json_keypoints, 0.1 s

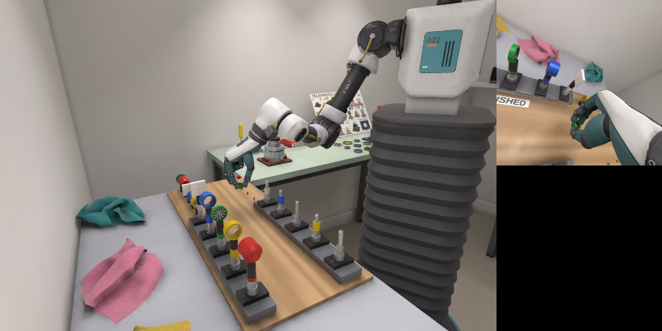R 452 -438 131, 0 -1 -100, 56 -83 1, 9, tips 15 32 124, 25 54 126, 6 58 125, -10 42 56, -22 41 51. Base. Camera 1079 12 459, -78 -52 -34, -54 84 -4
{"arm": {"points": [452.3, -436.9, 250.9, 444.5, -425.8, 130.8, 460.5, -449.6, 131.0], "thumb": [15.2, 32.5, 124.3], "index": [24.9, 54.3, 125.8], "middle": [6.1, 57.9, 125.1], "ring": [-10.2, 41.6, 56.4], "little": [-21.8, 41.4, 51.2]}, "base": [0.0, 0.0, 0.000]}

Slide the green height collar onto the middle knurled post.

{"arm": {"points": [451.7, -367.3, 263.5, 443.5, -362.8, 143.4, 460.8, -373.0, 143.5], "thumb": [17.8, 47.2, 119.3], "index": [22.5, 46.4, 122.8], "middle": [5.8, 50.8, 122.0], "ring": [-9.7, 42.8, 55.9], "little": [-21.5, 41.7, 50.6]}, "base": [0.0, 0.1, 0.000]}
